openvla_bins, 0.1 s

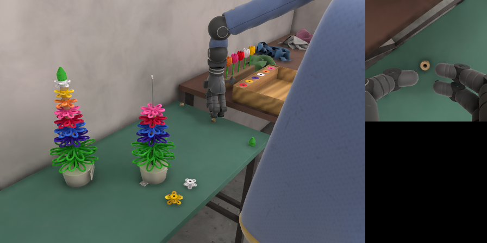R 130 -35 1366, -2 87 49, 26 47 -84, 23, tips 0 -24 159, 15 22 160, -15 22 160. Camera 674, 3 -87 -49

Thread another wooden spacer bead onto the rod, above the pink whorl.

127 134 132 128 128 128 38 128 128 128 128 128 128 128 128 128
